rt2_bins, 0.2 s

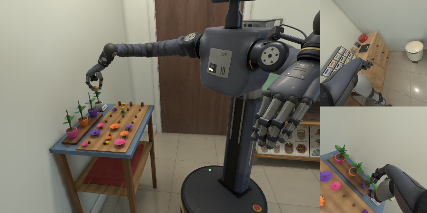R 552 -477 221, 0 -5 -100, 86 -50 2, 23, tips 15 28 124, 24 66 125, 7 66 125, -10 40 66, -21 39 59. L 423 440 361, 0 0 -100, -100 0 0, 96, tips 15 12 123, 21 -106 124, 4 -106 125, -13 -107 122, -28 -104 102. Base. Camera 803 624 588, -46 -78 -43, -85 53 -5

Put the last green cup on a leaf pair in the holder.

0 90 124 111 130 125 128 195 128 128 128 128 128 128 128 128 128 128 128 128 128 128 128 128 128 128 128 128 128 0 128 128 128 128 128 128 128 128 128 128 128 128 128 128 128 128 128 128
